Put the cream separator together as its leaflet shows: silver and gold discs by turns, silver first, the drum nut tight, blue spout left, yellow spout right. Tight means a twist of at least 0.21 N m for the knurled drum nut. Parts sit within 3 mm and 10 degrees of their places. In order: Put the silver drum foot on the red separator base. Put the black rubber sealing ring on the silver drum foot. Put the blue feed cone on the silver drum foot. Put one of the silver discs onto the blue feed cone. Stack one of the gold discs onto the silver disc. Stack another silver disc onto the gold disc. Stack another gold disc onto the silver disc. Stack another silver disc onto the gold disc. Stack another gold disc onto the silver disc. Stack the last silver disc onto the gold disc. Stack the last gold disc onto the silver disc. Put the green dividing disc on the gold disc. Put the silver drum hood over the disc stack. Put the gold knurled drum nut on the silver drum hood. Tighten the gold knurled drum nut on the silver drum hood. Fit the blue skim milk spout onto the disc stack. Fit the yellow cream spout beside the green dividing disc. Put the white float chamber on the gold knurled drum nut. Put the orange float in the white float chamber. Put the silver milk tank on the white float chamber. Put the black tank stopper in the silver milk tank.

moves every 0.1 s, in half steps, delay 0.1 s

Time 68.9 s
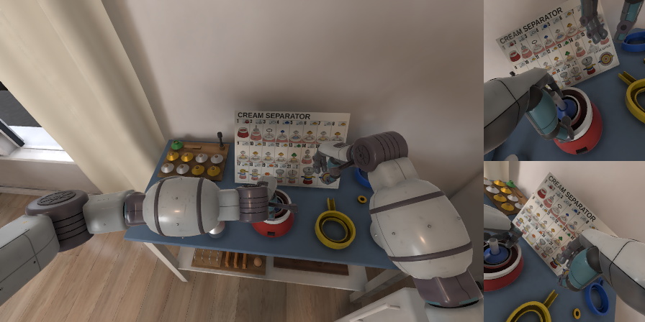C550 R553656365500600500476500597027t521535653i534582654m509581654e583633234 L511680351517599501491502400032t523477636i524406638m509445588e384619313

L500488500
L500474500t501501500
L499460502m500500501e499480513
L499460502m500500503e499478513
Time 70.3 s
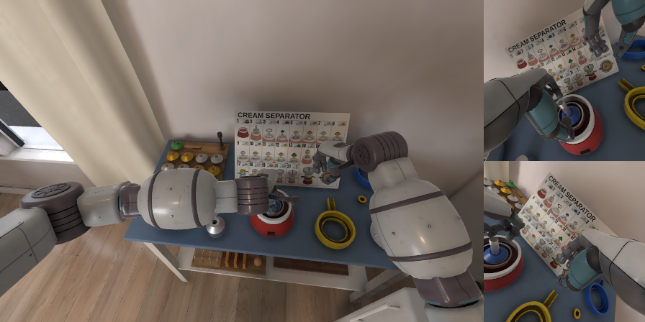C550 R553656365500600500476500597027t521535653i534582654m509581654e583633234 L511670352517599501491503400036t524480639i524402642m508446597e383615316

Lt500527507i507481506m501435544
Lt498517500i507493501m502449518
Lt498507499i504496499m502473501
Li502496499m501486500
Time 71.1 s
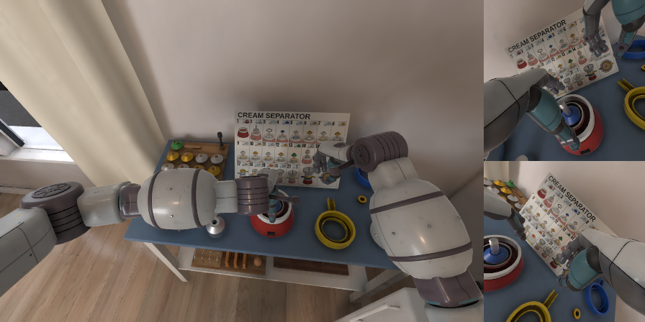C550 R553656365500600500476500597027t521535653i534582654m509581654e583633234 L511670352517599501491503400119t521514652i534370654m509370654e383615316

L479490509500506503500t500493501i500509501m500507500
L460480521503512503500t500491501i500510500m500510500
L441472534503520503500t500490500i500510499m500510500
L428464549502524504500t500490500i500510500m500511500e419450517
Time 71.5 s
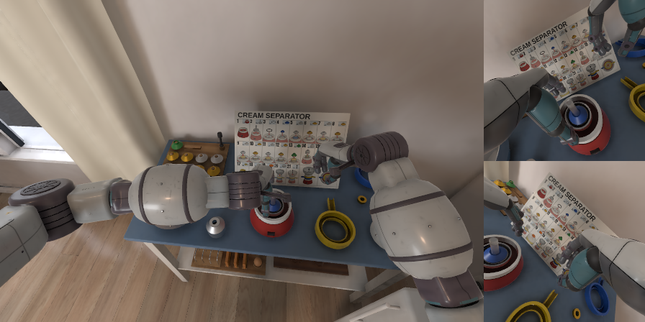C550 R553656365500600500475500597027t521535653i534582654m509581654e583633234 L503666356514599501482504402101t521504653i533383654m509381654e374611317

L425462559499524504500t500490500i500510500m500511500e417442516
L428462567500524503500t500489500i500510500m500511500e423442512
L431464573502524504500t500489500i500510500m500510500e431444509
L436466577502522504500t500489500i500505500m500510500e441446507
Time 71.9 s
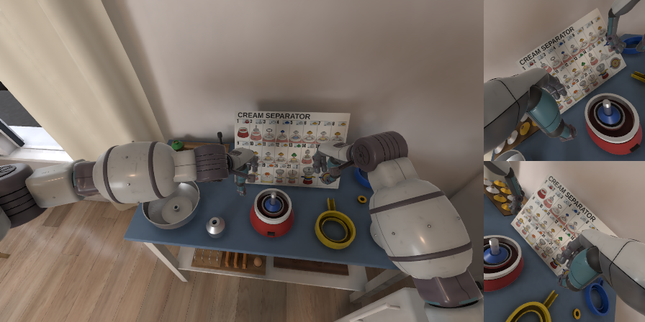C550 R553656365500600500475500597027t521535653i534582654m509581654e583633234 L487659369511599500464504407074t521490653i533397654m509395654e358599320

L438464581502522504500t500496500i500505500m500505500
L441466583502522504500t500496500i500504500m500504500
L444468586500522503500t500497500
L448470587500524503500t500495500i500502500m500503500e478450507
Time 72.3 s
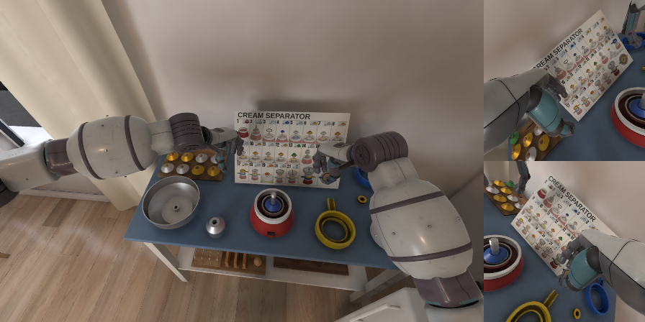C550 R553656365500600500476500597027t521535653i534582654m509581654e583633234 L474652386507600499449503414062t521484653i533402655m509401654e350588320

L449470589502524504500t500500501m500501500e486450509
L454470592503524505500t500499500i500501500m500501500e499460510
L458476594503526505500i500499500m500499500e514472512
L463490595505528504500i500499500e525486511
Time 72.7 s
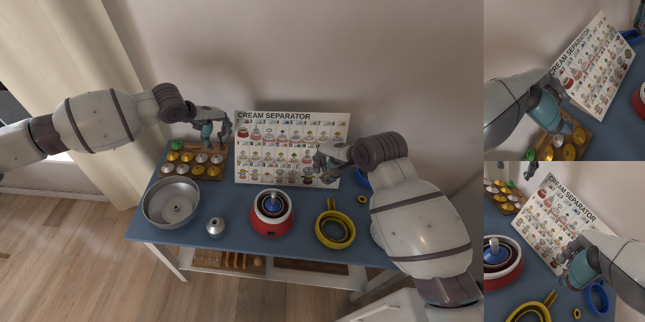C550 R553656365500600500476500597027t521535653i534582654m509581654e583633234 L464647403504600500435502424059t521482653i533403655m509403654e348580322

L464512590503528505500e539504510
L471546573502520504500e544526507
L482578548502510501500e538542502
L492600522e531552495
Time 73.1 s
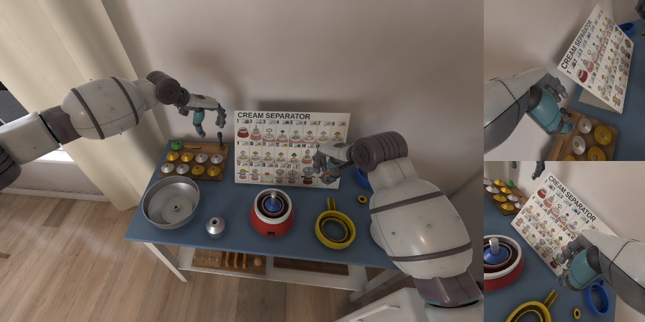C550 R553656365500600500476500597027t521535653i534582654m509581654e583633234 L457652421501600500423501436059t521481653i533402654m509402654e356581325

L496606507e526554491
L499602502e526552488
L500602497e527552487
L503584497
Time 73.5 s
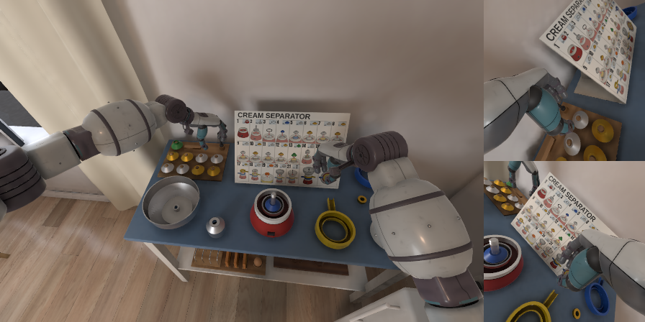C550 R553656365500600500476500597027t521535653i534582654m509581654e583633234 L456674423501600500423501437059t521481653i533402654m509402654e363592323

L500560500
L500534500
L500516497
hold
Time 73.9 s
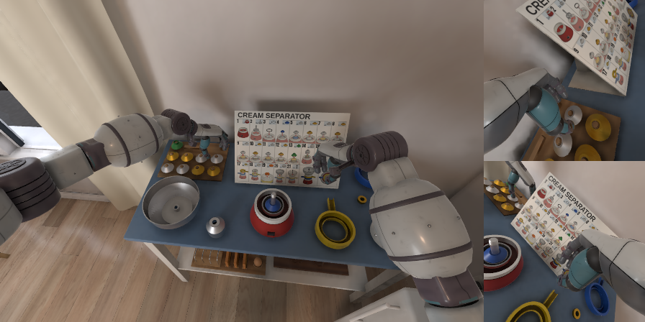C550 R553656365500600500475500597027t521535653i534582654m509581654e583633234 L457685422501600501423502437059t521481653i533402654m509402654e368600321

L500500500
hold
hold
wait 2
L498510499
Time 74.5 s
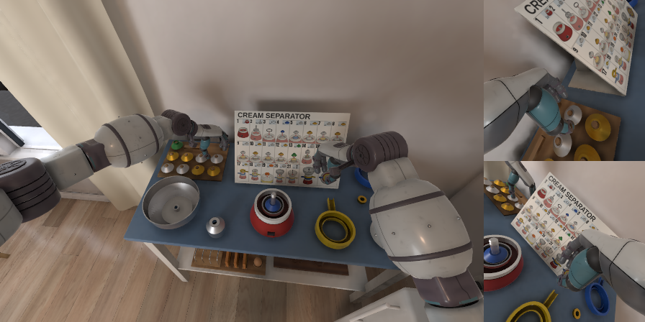C550 R553656365500600500476500597027t521535653i534582654m509581654e583633234 L457686422501600501423502437059t521481653i533402654m509402654e368600321

L498522499
L500536497
L500540497
L500538497
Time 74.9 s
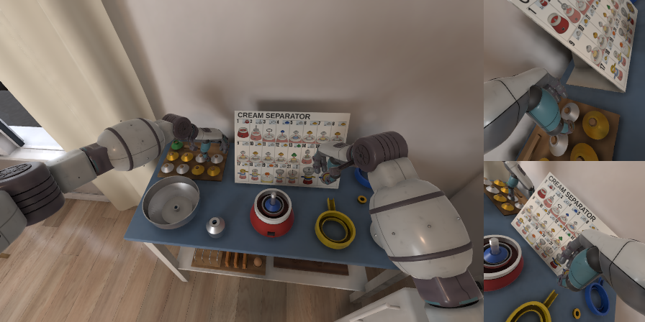C550 R553656365500600500476500597027t521535653i534582654m509581654e583633234 L456692422501600501423502437059t521481653i533402654m509402654e370604320

L500528500
L498516499
L498506499
hold
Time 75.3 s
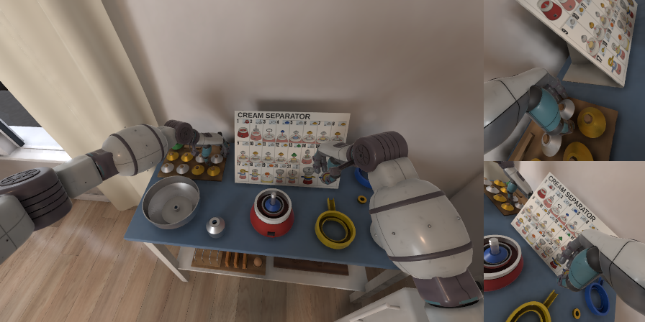C550 R553656365500600500476500597027t521535653i534582654m509581654e583633234 L456696422501600501423502437059t521481653i533402654m509402654e372606319

hold
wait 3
Lt500497500i500503500m500503500
Lt500495500i500505500m500505500
hold
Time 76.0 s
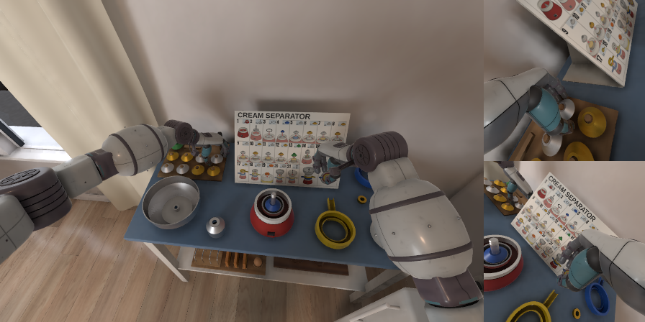C550 R553656365500600500476500597027t521535653i534582654m509581654e583633234 L456696422501600501423502437056t521480653i533404655m509404654e372606319

Lt500496500i500505500m500505500
Lt500501500i501500500m501500500
Lt500497500i500501500m500501500
L500492500
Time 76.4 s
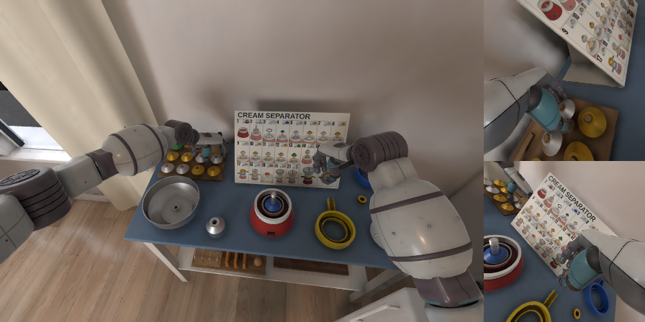C550 R553656365500600500476500597027t521535653i534582654m509581654e583633234 L456696422501600501423502437051t521478653i534406655m509407655e372606319

L500478500t500496500i499502500e488482508
L500454500m500502500
L500430500t500496499
L501410498i500503499
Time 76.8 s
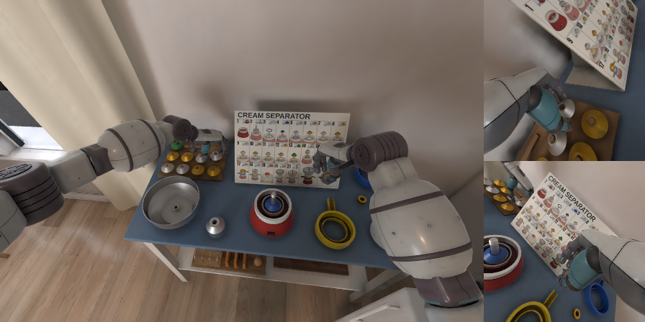C550 R553656365500600500475500597027t521535653i534582654m509581654e583633234 L456689422501600501423502437050t521477654i533407655m509407655e369602321

L501400498m500502499e464446514
L505398491e464442514
L508402478e461446508
L518418455498496499500
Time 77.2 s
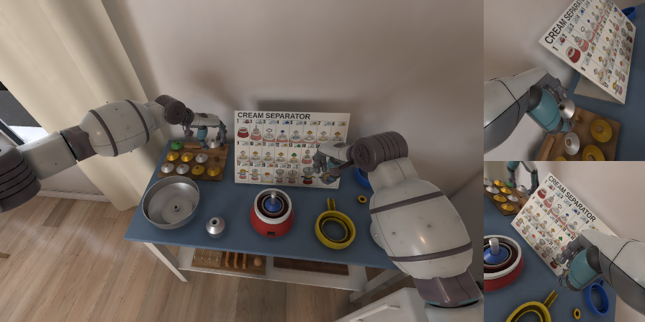C550 R553656365500600500475500597027t521535653i534582654m509581654e583633234 L457668420501600502423502436050t521477653i534407654m509408654e361591323

L525438434500490500500
L533464417499486502500
L539484409497484500500
L543498408498484499500e484500494
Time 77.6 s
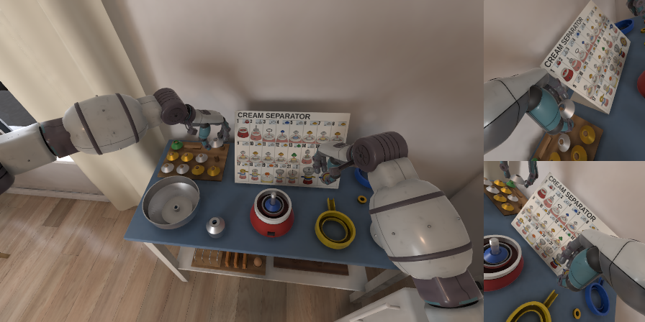C550 R553656365500600500475500597027t521535653i534582654m509581654e583633234 L464656403501600502429502429050t521477653i534407654m509408654e350584322

L549502407498486499500e495506496
L553498411500486500500e508512499
L555502413499486502500e518520500
L558502415499488502500e527522502
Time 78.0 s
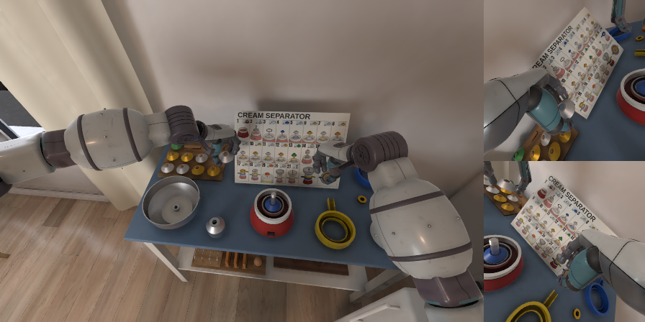C550 R553656365500600500476500597027t521535653i534582654m509581654e583633234 L475656384501600502438502422050t521477653i534407654m509408654e351587321

L562500416497490500500e536520505
L564502418497490500500e543522506
L565500419500490500500e550522506
L570500423502488501500e561524506
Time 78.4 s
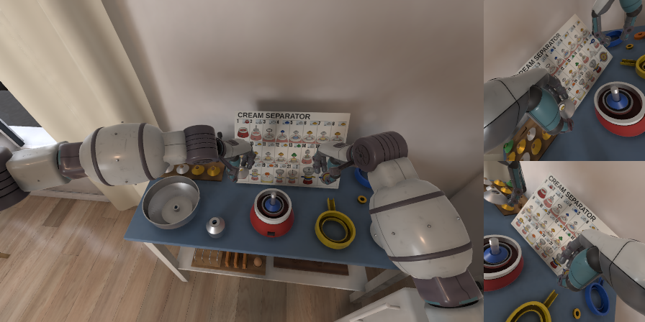C550 R553656365500600500476500597027t521535653i534582654m509581654e583633234 L489656366501600502444502417050t521477653i534407654m509408654e360592323

L574502427500486500500e574524506
L578502438499486502500e583522506
L582504452499486502500e590520504
L569510470500488500500t501496500i500502500e578518499
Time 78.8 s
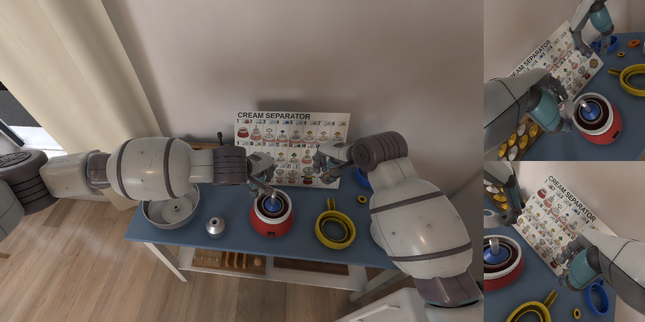C550 R553656365500600500476500597027t521535653i534582654m509581654e583633234 L506657353501600501454501411050t521477653i534407654m509408654e377597324

L543518484502492501500
L519520493
hold
hold
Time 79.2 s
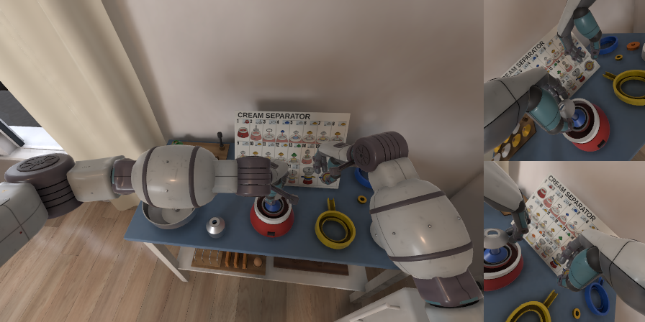C550 R553656365500600500476500597027t521535653i534582654m509581654e583633234 L512660351500600502457501410050t522477653i534407654m509408654e384599323

hold
hold
hold
hold
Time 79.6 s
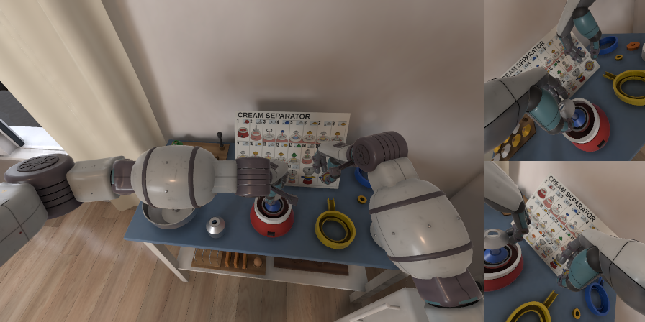C550 R553656365500600500476500597027t521535653i534582654m509581654e583633234 L512660351500600502457502410050t522477653i534407654m509408654e384599323

hold
L500502500
L502506501499500502500
L502514501
L500524500
L500536500
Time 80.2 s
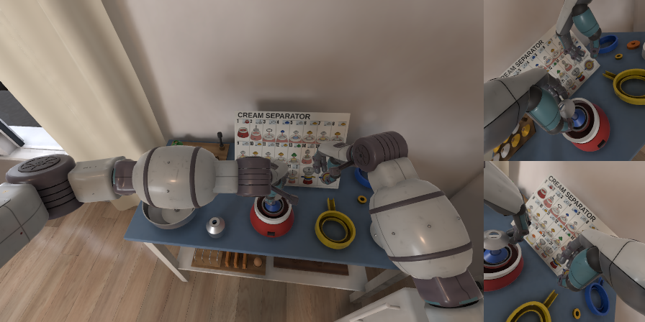C550 R553656365500600500476500597027t521535653i534582654m509581654e583633234 L512662351499600501457501410050t522477653i534407654m509408654e385601323

L500540500e504514495
L500542500
L500540500
L500538500
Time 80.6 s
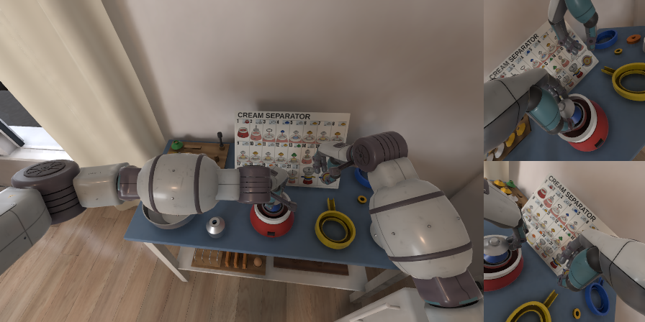C550 R553656365500600500475500597027t521535653i534582654m509581654e583633234 L512670351499600501457501410047t522476653i534409654m509408654e385605321

L500530500t500498500i500501500m500502500
L500518500i500501500
Lt499498500i500501500
Li500502500m500501500
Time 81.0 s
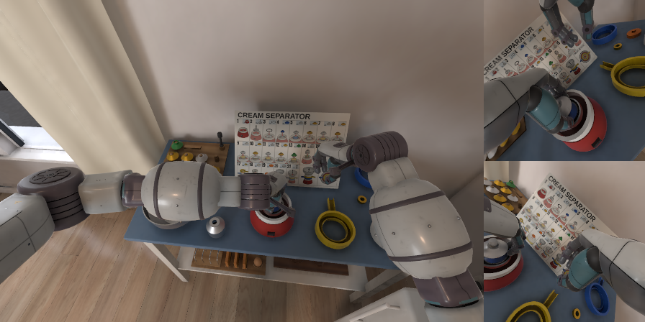C550 R553656365500600500476500597027t521535653i534582654m509581654e583633234 L512675351499600501457501410043t522473653i534410654m509410654e385607320

hold
L500500500t500498499m500501500
Li500501500
Lt500498500
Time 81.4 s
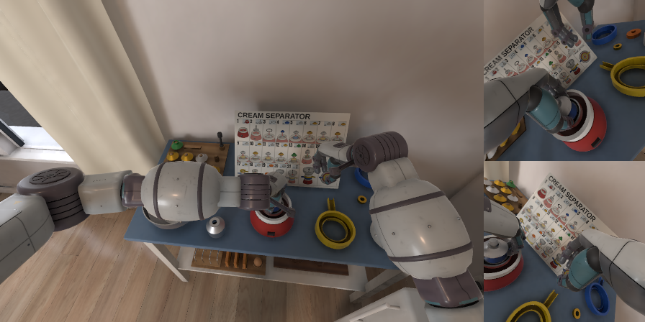C550 R553656365500600500476500597027t521535653i534582654m509581654e583633234 L512675351499600501457501410041t522472653i534412654m509411654e385607320

hold
Lm500501500
Lt500503501i500498501m500499501
Lt500505500i500497500m500497500
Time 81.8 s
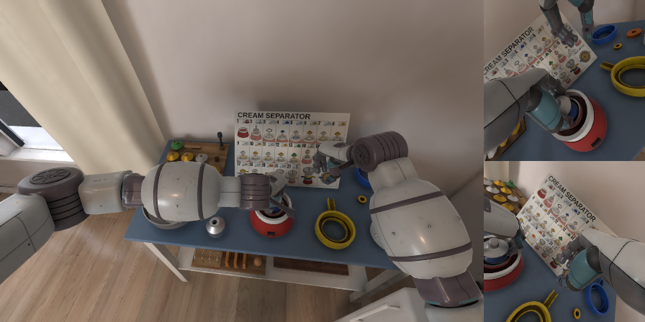C550 R553656365500600500476500597027t521535653i534582654m509581654e583633234 L512675351499600501457501410039t522471653i534412654m509412654e385607320

Lt500510500i500494500m500493500
Lt500514500i500491500m500491500
Lt500517500i500491500m500491500
Lt500508500
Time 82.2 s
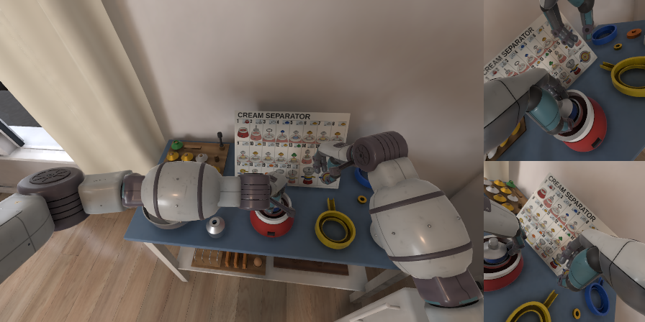C550 R553656365500600500476500597027t521535653i534582654m509581654e583633234 L512675351499600501457501410059t521483653i534403655m509404654e385607320

Lt499500500i500498500
Lt500496500
hold
hold
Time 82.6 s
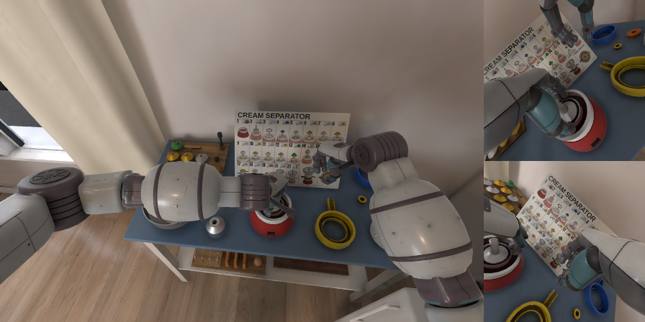C550 R553656365500600500476500597027t521535653i534582654m509581654e583633234 L512675351499600501457501410065t521485653i534400655m509400654e385607320

L500484500t500497500i500502500m500502500
L499466502i500501500m500501500
L492452509t500491500i500504500m500504500
L480452520500496500500t500499500i500501500m501500500e481470513
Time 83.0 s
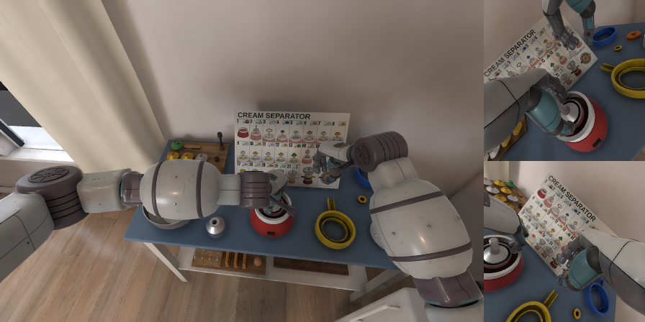C550 R553656365500600500476500597027t521535653i534582654m509581654e583633234 L512671351500600501457501410061t521482653i534401655m509401654e384605321

L459470541500492500500t500495500i500504500m500503500e467476511
L437496560500488500500t500503500i500499500m500500501e453488502
L424516569498486499500i500499500e446498495
L422514575500486500500m500499500e446496495
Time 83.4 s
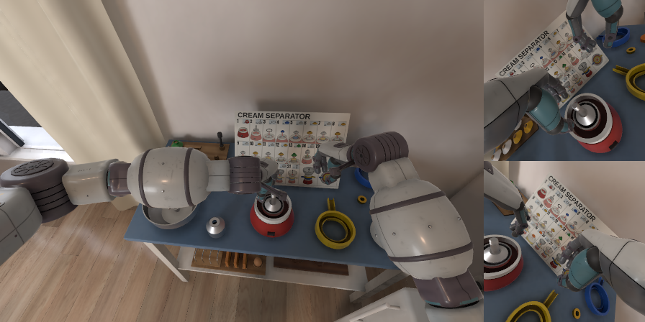C550 R553656365500600500475500597027t521535653i534582654m509581654e583633234 L502666361500600501463501407056t521480653i534403655m509403655e375601322

L422518575500486500500e450500494
L424518575500486500500e453500493
L424516575500486500500e456498493
L423518573501486498500e458498493
